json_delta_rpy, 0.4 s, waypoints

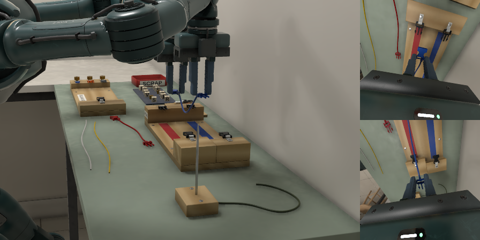R 485 -192 972, 0 0 -100, 100 -1 0, 21. L 490 27 926, -1 1 -100, 100 -1 -1, 20. Base. Camera 120 -1278 1222, 27 92 -27, 96 -28 2

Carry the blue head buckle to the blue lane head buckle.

{"right": {"position": {"x": 61.4, "y": 12.5, "z": -40.5}, "rotation": {"roll": 0.4, "pitch": -0.3, "yaw": 0.0}, "grip": 0.00}, "left": {"position": {"x": 60.8, "y": -1.2, "z": -33.0}, "rotation": {"roll": 0.0, "pitch": -0.4, "yaw": 0.0}, "grip": 0.00}, "base": {"forward": -0.2, "left": -0.3, "turn_left": 0.0}}
